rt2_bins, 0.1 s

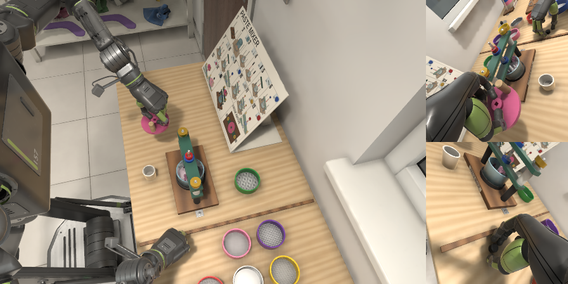R 321 -213 16, 2 2 -100, 77 64 3, 25, tips 15 26 125, 23 66 126, 6 66 126, -10 41 66, -21 39 60. L 351 146 140, 4 -4 -100, -68 73 -6, 9, tips 17 -30 106, 18 -64 108, 6 -45 62, -10 -43 56, -22 -42 51. Base. Camera 366 -435 916, 15 51 -85, 97 -26 2

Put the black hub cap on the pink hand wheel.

0 128 128 128 128 128 128 225 128 129 128 128 126 128 128 131 128 128 128 128 128 128 128 130 118 142 128 128 115 255 128 128 128 128 128 128 128 128 128 128 128 128 128 128 128 128 128 128
